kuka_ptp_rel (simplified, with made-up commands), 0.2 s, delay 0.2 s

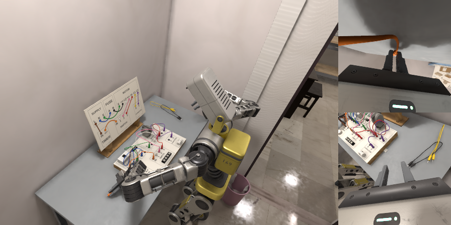R joints 116 124 -114 117 118 -68 -61, 307 -401 1018, 49 57 -66, 76 -65 0, 36. L joints 81 56 -125 113 27 -92 -40, 412 402 864, 38 69 -62, -88 48 0, 10. Torso joints 452. Base. Camera -43 828 1960, 31 -71 -63, -86 -49 12

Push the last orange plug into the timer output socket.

R: PTP_REL {A1 0.01, A2 -0.03, A3 -0.16, A4 -0.06, A5 -0.02, A6 0.10, A7 -0.09}
L: PTP_REL {A1 3.70, A2 1.67, A3 0.07, A4 2.78, A5 1.92, A6 -1.57, A7 -2.11}
L: GRIP(0.5)
